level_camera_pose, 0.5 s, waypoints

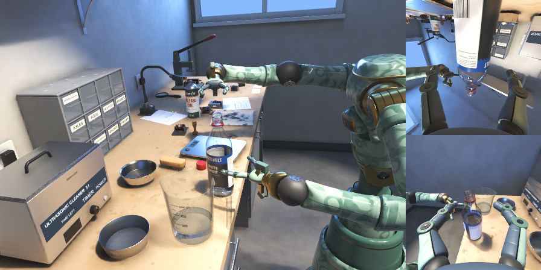R 14 242 846, -8 12 -99, -100 0 8, 52, tips 0 -32 96, 0 31 97. L 63 399 687, -64 0 77, -77 0 -64, 83, tips 0 50 96, 0 -50 97. Camera 519, -3 41 91, 100 7 0
R504560461492512401400500508052t500500500i500500500 L516600422436500577423500436083t500500500i500500500

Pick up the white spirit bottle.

R503560461492512401400500508052t500500501 L504600435436500577423500436083t500501499
